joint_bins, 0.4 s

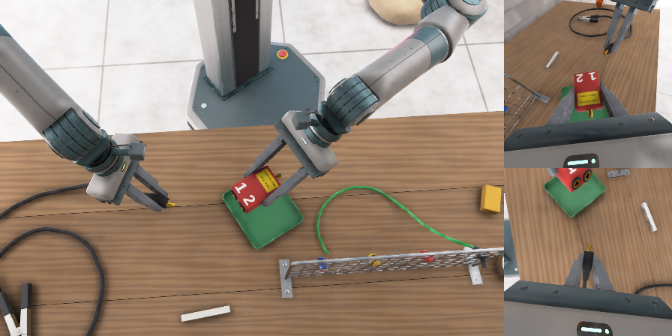R joints 30 116 -55 121 112 -40 -34, 385 -570 60, 32 20 -93, 58 -82 2, 23. L joints 80 -10 -83 79 87 -51 -9, 505 -388 95, -9 -72 -69, -100 9 5, 60. Torso joints 599. Camera 742 -583 922, -31 23 -92, 61 79 -1

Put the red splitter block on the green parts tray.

122 119 122 124 119 136 132 26 130 129 124 129 126 132 129 99 128
